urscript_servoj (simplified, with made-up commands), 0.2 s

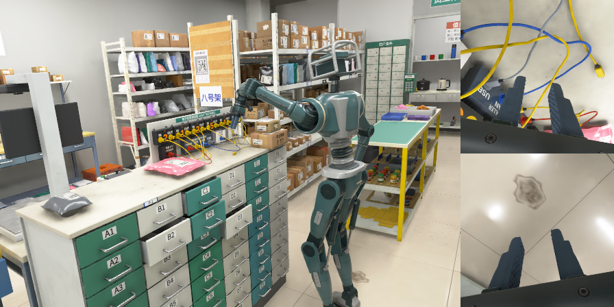R joints 2 56 -85 80 -164 25 -81, 93 -379 584, -1 -1 -100, 44 90 -1, 34. L joints 128 34 -125 89 100 -89 110, 530 277 1183, 15 35 -92, -91 41 1, 29. Torso joints 486. Base. Camera -894 1686 1515, 70 -67 -24, -70 -71 -6
right: servoj([0.0391, 0.9844, -1.4877, 1.3879, -2.8591, 0.4296, -1.4162])
right: rq_move(177)
left: servoj([2.2283, 0.6019, -2.1837, 1.5501, 1.7431, -1.5450, 1.9174])
left: rq_move(188)
set_torso([0.486])
set_base([0.000, 0.000, 0.0000])

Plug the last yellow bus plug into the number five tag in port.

right: servoj([0.0396, 0.9867, -1.4878, 1.3929, -2.8589, 0.4325, -1.4159])
left: servoj([2.2279, 0.6819, -2.1989, 1.6066, 1.7533, -1.6374, 2.1967])
set_base([0.000, 0.000, -0.0002])
